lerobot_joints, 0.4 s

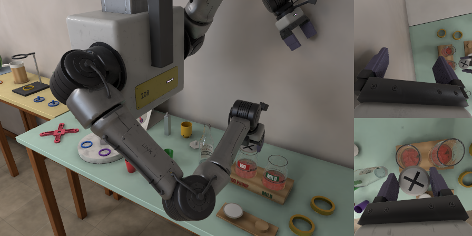R joints 45 -2 -77 104 -134 82 1, 321 202 199, 0 47 -89, 100 1 0, 65. L joints 146 -10 115 132 94 63 -142, 381 469 509, 67 2 -75, -26 -93 -26, 94. Torso joints 602. Base. Camera 556 -615 749, -48 73 -48, 84 55 -1
{"right_j1.pos": 44.9, "right_j2.pos": -1.8, "right_j3.pos": -76.9, "right_j4.pos": 103.6, "right_j5.pos": -134.2, "right_j6.pos": 82.3, "right_j7.pos": 1.2, "right_grip.pos": 69, "left_j1.pos": 146.5, "left_j2.pos": -10.0, "left_j3.pos": 114.7, "left_j4.pos": 132.2, "left_j5.pos": 94.4, "left_j6.pos": 63.2, "left_j7.pos": -141.8, "left_grip.pos": 100, "t1.pos": 601.9, "forward.pos": 0.0, "left.pos": 0.0, "turn_left.pos": 0.0}

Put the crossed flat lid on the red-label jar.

{"right_j1.pos": 43.9, "right_j2.pos": -6.0, "right_j3.pos": -79.0, "right_j4.pos": 97.5, "right_j5.pos": -136.3, "right_j6.pos": 79.6, "right_j7.pos": 0.8, "right_grip.pos": 66, "left_j1.pos": 146.5, "left_j2.pos": -10.0, "left_j3.pos": 114.7, "left_j4.pos": 132.2, "left_j5.pos": 94.4, "left_j6.pos": 63.2, "left_j7.pos": -141.8, "left_grip.pos": 100, "t1.pos": 601.9, "forward.pos": -0.1, "left.pos": 0.0, "turn_left.pos": 0.0}
